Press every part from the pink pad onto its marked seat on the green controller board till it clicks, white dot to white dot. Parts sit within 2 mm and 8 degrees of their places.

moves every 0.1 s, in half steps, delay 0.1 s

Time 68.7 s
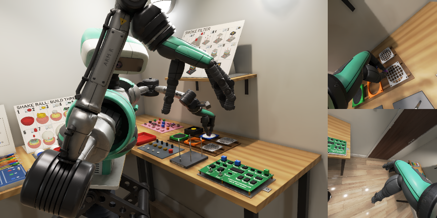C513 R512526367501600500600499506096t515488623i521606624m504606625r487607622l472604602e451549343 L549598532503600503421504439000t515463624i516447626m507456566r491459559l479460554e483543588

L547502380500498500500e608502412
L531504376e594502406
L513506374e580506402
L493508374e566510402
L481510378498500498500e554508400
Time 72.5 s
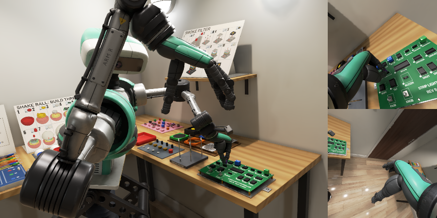C513 R511526367501600500600499506096t515488623i521606624m504606625r487607622l472604602e451549343 L552610482504600503427505432000t516460623i516447626m507455565r490458558l478459553e514544545

L496520502m500499498l500499499
L496520502
L498520502
L498516502
hold
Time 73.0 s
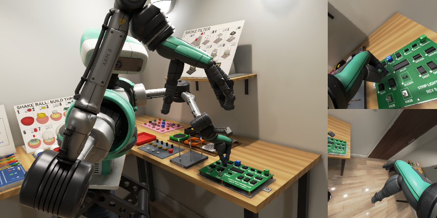C513 R511526367501600500600499506096t515488623i521606624m504606625r487607622l472604602e451549343 L552611482505600503427505432000t516460623i516447626m507455563r490457556l478458551e514545545

hold
L500506502t502485494i503517493
L500500500t501500500i500501500
L500498500t500501500i500499500
Lt500501500i500499500
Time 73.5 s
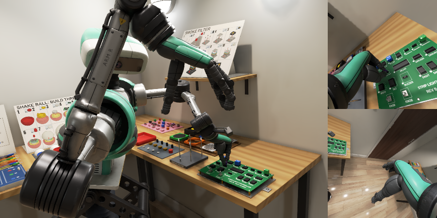C513 R511526367501600500600499506096t515488623i521606624m504606625r487607622l472604602e451549343 L552611482504600503426505432000t515462624i516445626m507455563r490457556l478458551e514545545

L500500502t500501499i500498499
Lt500501500i499496500
Lt500502499i499494499
L500500500i499493498
Li500495499
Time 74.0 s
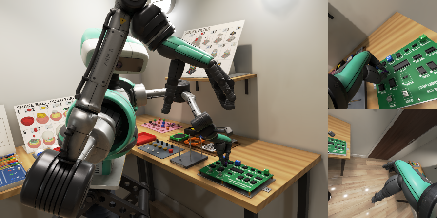C513 R511526367501600500600499506096t515488623i521606624m504606625r487607622l472604602e451549343 L552611482504600503426505432000t515465624i516445627m507455563r490457556l478458551e514545545

Lt500500501m500500502r500501502l500501501
L500494500m500502507r500500504l501502505
L500488500i500501500m500501504r500501504l500501503
L500478500m500501506r500503504l501501505
L500468504m500499504r500503504l500500503
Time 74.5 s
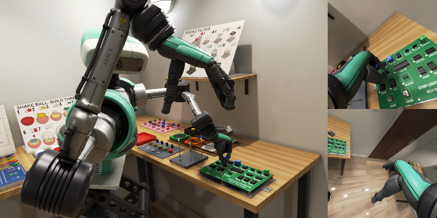C513 R511526367501600500600499506096t515488623i521606624m504606625r487607622l472604602e451549343 L552609482504600503426505432002t515466624i516440626m507456568r490458560l478459555e514544545

L498450522l500500502e492464522
L498438546t500504500i499497500m500500502r500500502l500500501e482438540
L498436578502502500500t500505500i499496500r500500502e466440572
L496440602m499500502e452458590
L494444612500502500500i500498500m499500502r500499502l500501501e438470600
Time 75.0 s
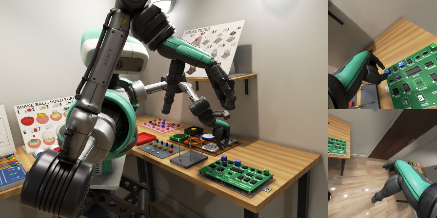C513 R511526367501600500600499506096t515488623i521606624m504606625r487607622l472604602e451549343 L552594495504600503426505433007t515469624i515438625m507456573r490461565l478460558e507532560

L492448614500502500500
L486458616l501500501
L477472618502502500500l501500501
L467486618e398514586
L461494618502502500500e388522576
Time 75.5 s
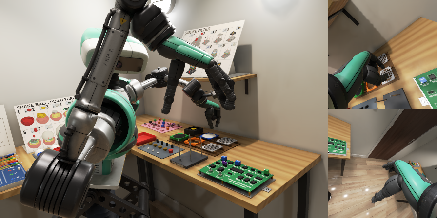C513 R512526367501600500600499506096t515488623i521606624m504606625r487607622l472604602e451549343 L548583527505600503424506435009t515470624i516437625m506456575r490460566l479461559e483531587

L459498620e378532567
L459500620500502500500
L455502618
L454498616502502500500
L446498614502502500500
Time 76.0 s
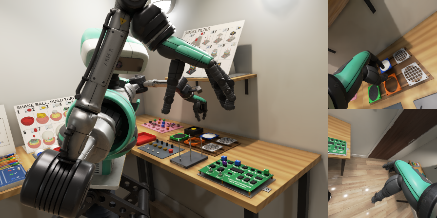C513 R511526367501600500600499506096t515488623i521606624m504606625r487607622l472604602e451549343 L537583560505600503423506436009t515470624i516437625m506456575r490460566l479461560e448543600

L438500608
L430500604502502500500e368556475
L424500600e376558461
L418500596500502500500e384552450
L414498594500502500500e400542442
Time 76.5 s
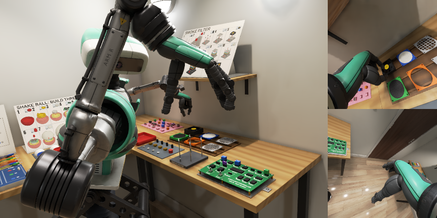C513 R511526367501600500600499506096t515488623i521606624m504606625r487607622l472604602e451549343 L518583589505600504422506438009t515470624i516437625m506456575r490460566l479461560e413557593

L412500592e412542438
L414498592502502500500e430532440
L418502596e448524450
L428500602500502500500e464516464
L440500608500502500500e482506482
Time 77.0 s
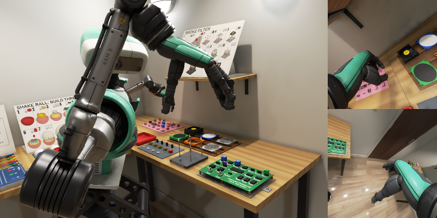C513 R511526367501600500600499506096t515488623i521606624m504606625r487607622l472604602e451549343 L495583615505600504421507439009t515470624i516437625m506456575r490460566l479461560e395566579

L448500614502502500500e502502500
L455498618502502500500e514498514
L461500620502502500500e524494524
L463510618502502500500e530494528
L466522616502502500500e534492530
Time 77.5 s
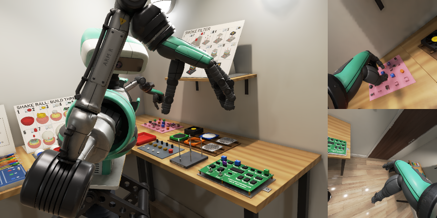C513 R511526367501600500600499506096t515488623i521606624m504606625r487607622l472604602e451549343 L483583647506600504419507441009t515470624i516437625m506456575r490460566l479461560e399565583

L470540612502502500500e538494530
L472554608502502500500e544494532
L472564604e550494532
L474566600504502500500e560494534
L478562588
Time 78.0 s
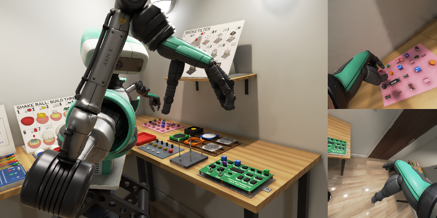C513 R511526367501600500600499506096t515488623i521606624m504606625r487607622l472604602e451549343 L475595674506600503418507443009t515470624i516437625m506456575r490460566l479461560e409563590

L482558570
L490542542
L498528516
L502514502502500500500
hold
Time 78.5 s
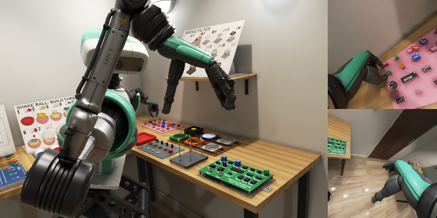C513 R512526367501600500600499506096t515488623i521606624m504606625r487607622l472604602e451549343 L471609689506600504418507444009t515470624i516437625m506456575r490460566l479461560e423561596

hold
hold
hold
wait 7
L502508498500498500500
L502516498
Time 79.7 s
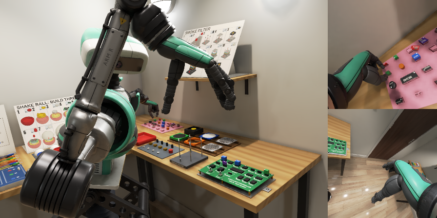C513 R511526367501600500600499506096t515488623i521606624m504606625r487607622l472604602e451549343 L471609689506600505418508444009t515470624i516437625m506456575r490460566l479461560e423562596

L500516498498498500500
L500514500
L500514500
L500512500
L498508500
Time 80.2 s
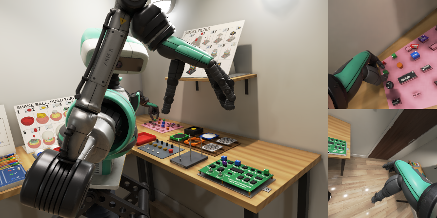C513 R511526367501600500600499506096t515488623i521606624m504606625r487607622l472604602e451549343 L471614689506600504419507442009t515470624i516437625m506456575r490460566l479461560e424563595

L500504500
hold
hold
Lt500498500i500502500
Lt500495500i500505500
hold
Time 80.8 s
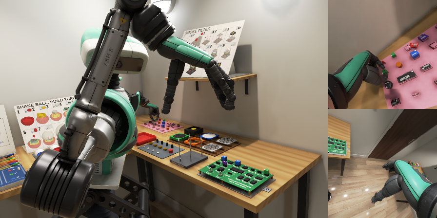C513 R511526367501600500600499506096t515488623i521606624m504606625r487607622l472604602e451549343 L471615689506600504419507442007t515469624i516438625m506456575r490460566l479461560e424563595

Lt500496500i501505500
Lt500501500
Lt500497499i500504499m500501499r500500499l500500499
Lt500494498i500505498m500500497r500500497l500500497
Lt501492498i501505498
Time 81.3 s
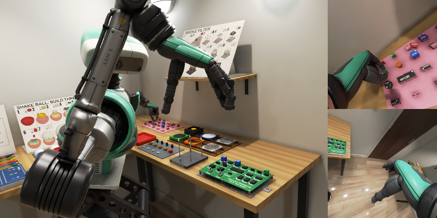C513 R511526367501600500600499506096t515488623i521606624m504606625r487607622l472604602e451549343 L471615689506600504419507442002t515467624i516442626m506456574r490460566l479461559e424563595

Lm501500497r500500497l500500497
Lm501500497r500500497
Lt500494499m500500497r500500497l500499498
Lm500500497
hold
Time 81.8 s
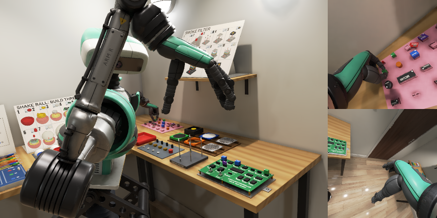C513 R511526367501600500600499506096t515488623i521606624m504606625r487607622l472604602e451549343 L471615689506600504419507442001t515465624i516442625m507456569r490460561l478460555e424563595

Lt501495498i500506498m500500498r500499498l500500499
hold
L500496500
L500490500
L500480500
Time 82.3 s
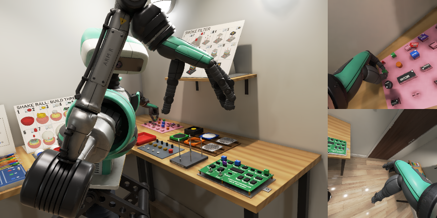C513 R511526367501600500600499506096t515488623i521606624m504606625r487607622l472604602e451549343 L471615689506600504419507442002t515466624i516442625m506456567r490459559l478460554e424563595

L500468498
L504452482
L510436460
L518428432
L524428408e432512464
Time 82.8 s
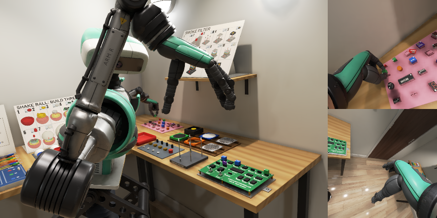C513 R512526367501600500600499506096t515488623i521606624m504606625r487607622l472604602e451549343 L472604685506600504419507442002t515466624i516442625m506456567r490459559l478460554e417562594

L528432396e438514460
L530434394498498500500
L532446392
L534462386498500500500e462504470
L537478382e470510472
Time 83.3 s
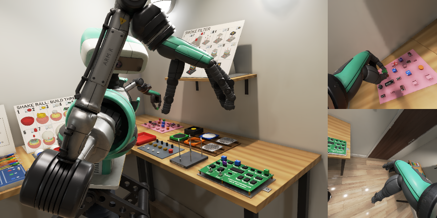C513 R511526367501600500600499506096t515488623i521606624m504606625r487607622l472604602e451549343 L480586658506600505419508441002t515466624i516442625m506456567r490459559l478460554e401563584

L539492380498500500500e474508474
L543500380e478506478
L547502380e490504488
L554502384496500500500e502502502
L564502390e518492520
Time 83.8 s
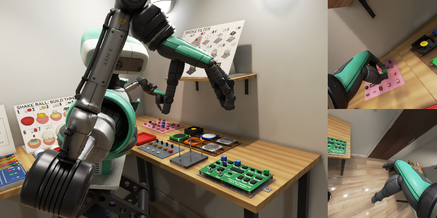C513 R511526367501600500600499506096t515488623i521606624m504606625r487607622l472604602e451549343 L492583622506600506420508441002t515466624i516442625m506456567r490459559l478460554e394565578

L576502398498500500500e536484538
L584500404e552476552
L586500408e574466560
L586500408498498500500e590466562
L584500406
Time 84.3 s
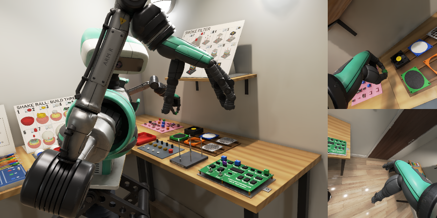C513 R511526367501600500600499506096t515488623i521606624m504606625r487607622l472604602e451549343 L511583597506600505420508441002t515466624i516442625m506456567r490459559l478460554e406560589

L582498404
L576500400
L570498396
L564500392
L558500388
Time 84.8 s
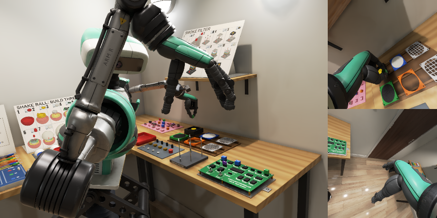C513 R511526367501600500600499506096t515488623i521606624m504606625r487607622l472604602e451549343 L532583570506600505421508440002t515466624i516442625m506456567r490459559l478460554e438547600

L552500386500498498500e638448481
L550498384
L550498384
L550500384498500500500
L550500384e614470420
